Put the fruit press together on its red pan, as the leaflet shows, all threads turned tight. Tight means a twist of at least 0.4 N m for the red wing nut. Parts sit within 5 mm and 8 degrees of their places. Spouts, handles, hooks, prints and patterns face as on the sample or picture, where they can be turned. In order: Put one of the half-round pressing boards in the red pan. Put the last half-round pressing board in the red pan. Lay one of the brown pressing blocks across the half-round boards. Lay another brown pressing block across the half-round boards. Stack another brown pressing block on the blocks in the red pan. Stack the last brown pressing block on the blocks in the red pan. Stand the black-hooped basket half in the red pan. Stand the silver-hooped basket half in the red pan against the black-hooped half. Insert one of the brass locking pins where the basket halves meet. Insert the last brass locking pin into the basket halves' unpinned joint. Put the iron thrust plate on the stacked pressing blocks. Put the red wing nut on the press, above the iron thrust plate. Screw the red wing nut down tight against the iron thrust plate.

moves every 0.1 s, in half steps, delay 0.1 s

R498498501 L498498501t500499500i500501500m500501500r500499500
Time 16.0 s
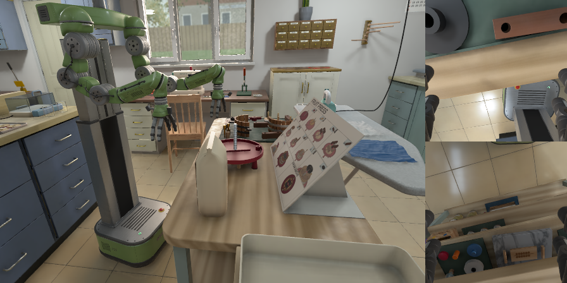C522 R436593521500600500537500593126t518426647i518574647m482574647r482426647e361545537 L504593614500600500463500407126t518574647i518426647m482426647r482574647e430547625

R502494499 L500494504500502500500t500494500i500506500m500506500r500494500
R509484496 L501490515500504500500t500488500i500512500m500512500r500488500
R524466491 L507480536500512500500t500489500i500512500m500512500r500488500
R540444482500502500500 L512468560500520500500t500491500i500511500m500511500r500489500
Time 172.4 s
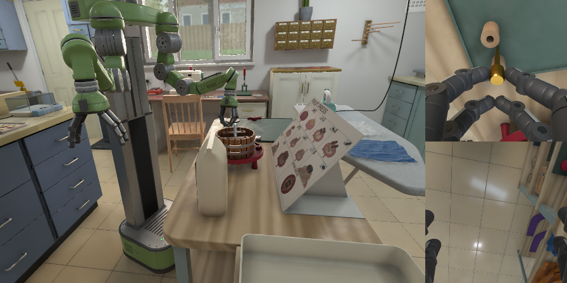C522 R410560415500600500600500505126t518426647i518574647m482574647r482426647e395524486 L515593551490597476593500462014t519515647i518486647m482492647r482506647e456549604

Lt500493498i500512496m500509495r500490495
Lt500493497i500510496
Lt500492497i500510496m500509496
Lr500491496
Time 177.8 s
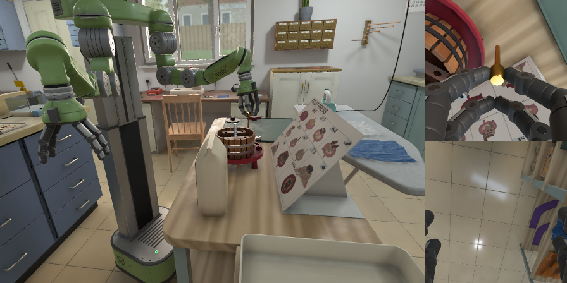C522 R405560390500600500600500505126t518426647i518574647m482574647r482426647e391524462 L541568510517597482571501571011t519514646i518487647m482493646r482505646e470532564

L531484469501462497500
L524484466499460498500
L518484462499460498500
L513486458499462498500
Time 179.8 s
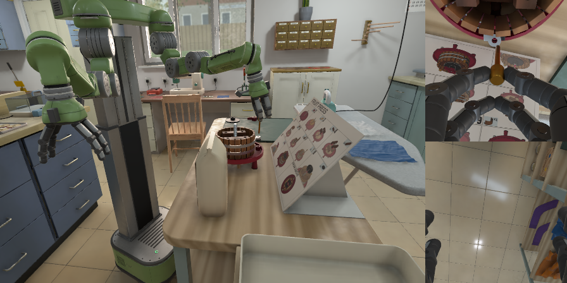C522 R405560390500600500600500505126t518426647i518574647m482574647r482426647e391524462 L549565483526597502494500600011t519514646i518487647m482493646r482505646e480512539

hold
hold
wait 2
L493502499498500497500
L489506497497502495500
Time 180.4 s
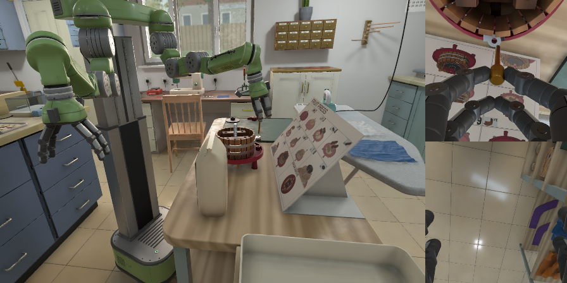C522 R405560390500600500600500505126t518426647i518574647m482574647r482426647e391524462 L549565483526597502494500600011t519514646i518487647m482493646r482505646e480512539

L489508497497502495500
L494506501
L497508504
L500508504
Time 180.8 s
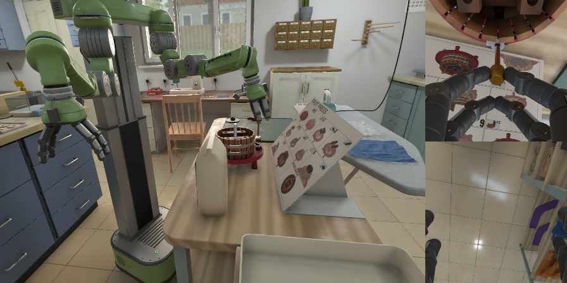C522 R405560390500600500600500505126t518426647i518574647m482574647r482426647e391524462 L547567482529596500495502600011t519514646i518487647m482493646r482505646e478515539

L499510503
L499512503
L497516504
L497522504
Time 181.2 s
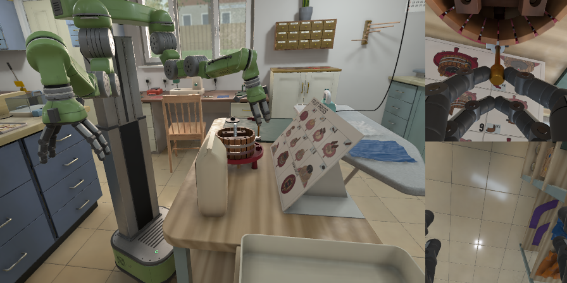C522 R405560390500600500600500505126t518426647i518574647m482574647r482426647e391524462 L548570482529596500495502600011t519514646i518487647m482493646r482505646e478516540

L497526504
L497526504
L498526505
L497526504
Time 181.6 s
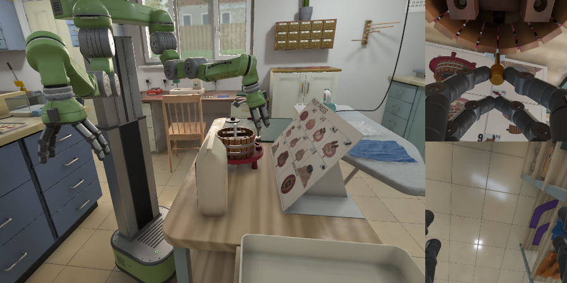C522 R405560390500600500600500505126t518426647i518574647m482574647r482426647e391524462 L547575482529596500495502600011t519514646i518487647m482493646r482505646e478518540

L499526503
L499524503
L498518505
L497510504
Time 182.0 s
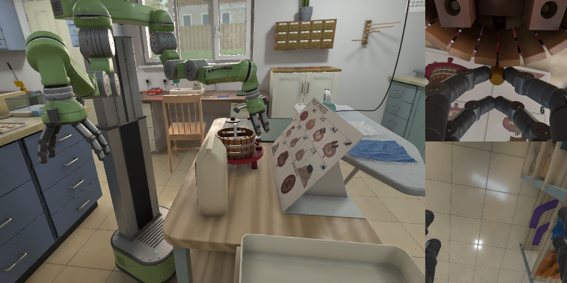C522 R405560390500600500600500505126t518426647i518574647m482574647r482426647e391524462 L548580482529596500495502600011t519514646i518487647m482493646r482505646e478521540

hold
hold
hold
hold
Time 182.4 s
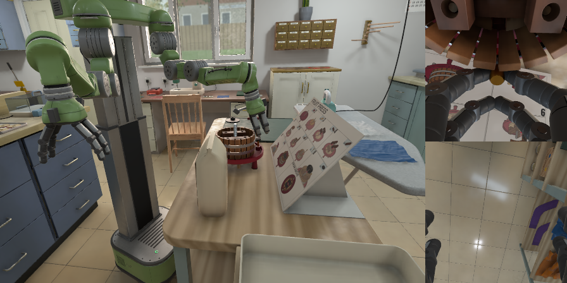C522 R405560390500600500600500505126t518426647i518574647m482574647r482426647e391524462 L547581482529596500495502600011t519514646i518487647m482493646r482505646e477521540

Lt500495498i500507497m500507497r500493497
Lt500498499i500503499m500502499r500498499
Lt500501500i500499500m500499500r500501500
Lt500501500i500498500m500499500r500501500
Lt500502500i500497500m500498500r500502500
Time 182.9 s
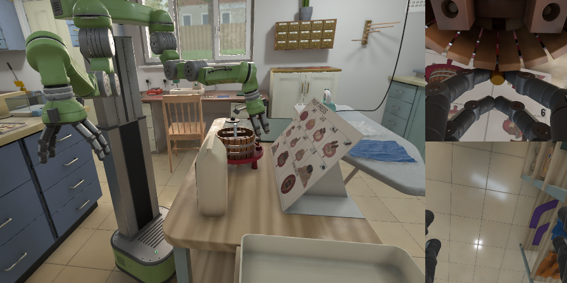C522 R405560390500600500600500505126t518426647i518574647m482574647r482426647e391524462 L547581482529596500495502600012t519515646i518487647m482492646r482506646e478521540

Lt500502500i500497500m500498500r500502500
Lt500505500i500494500m500493500r500507500
Lt500505500i500492500m500490500r500513500
Lt500502500i500492500
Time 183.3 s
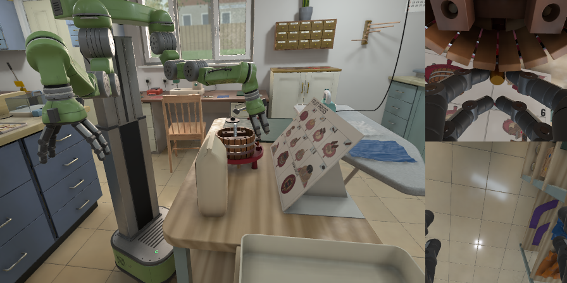C522 R405560390500600500600500505126t518426647i518574647m482574647r482426647e391524462 L547581482529596500495502600020t519519647i518483646m482488646r482510646e477521540

hold
Li500500501
Li500502500
hold
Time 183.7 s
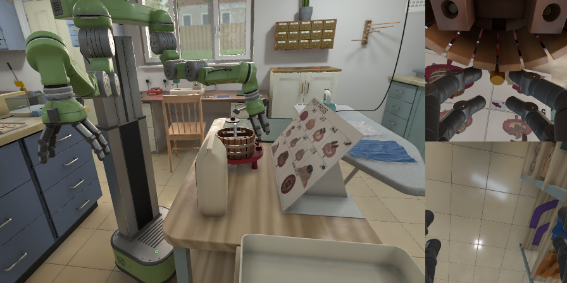C522 R405560390500600500600500505126t518426647i518574647m482574647r482426647e391524462 L547581482529596500495502600027t519520647i518478647m482481646r482520646e477521540

Li500502500
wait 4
L499498503
hold
hold
hold
L497488504
L498474508
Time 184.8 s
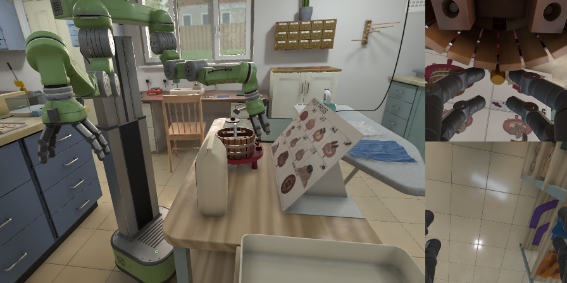C522 R405560390500600500600500505126t518426647i518574647m482574647r482426647e391524462 L547581482529596500495502600024t519520647i518480647m482481646r482520646e478521540

L496452525501502502500
L494436547500504504500t500503500i500497500m500496500r500503500
L490444577500506504500e490512547
L488464601501508506500
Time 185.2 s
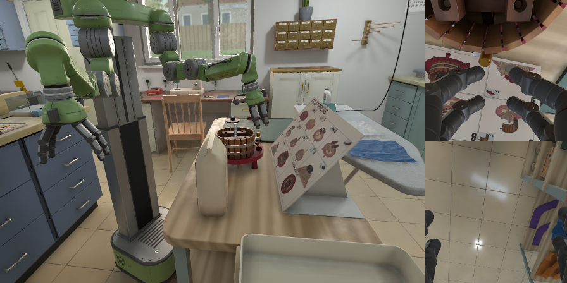C522 R405561390500600500600500505126t518426647i518574647m482574647r482426647e391524462 L546570490527596499497502600028t519523647i518478647m482478646r482522646e476521546

L485488616501510506500
L485502621499510507500
L484516619502510508500
L485522616502508508500
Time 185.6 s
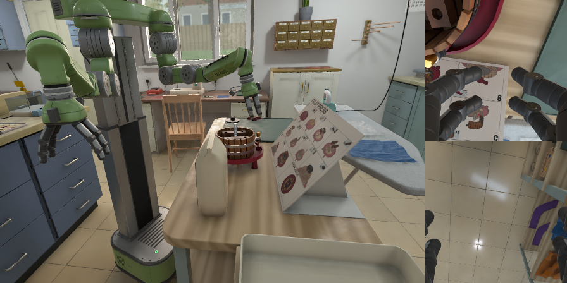C522 R405560390500600500600500505126t518426647i518574647m482574647r482426647e391524462 L544569510524597497504502600030t519523647i518477647m482477646r482523646e471527557

L487526615502508508500
L485526616502510508500
L485526616502510508500
L485526616502508508500
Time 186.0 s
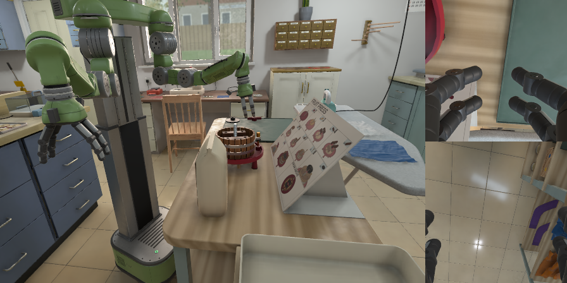C522 R405560390500600500600500505126t518426647i518574647m482574647r482426647e391524461 L541574533519598497511501599030t519523647i518477647m482477646r482523646e465533571

L485526616502508508500
L485526616502510508500
L485526616504510507500
L486526614503508505500
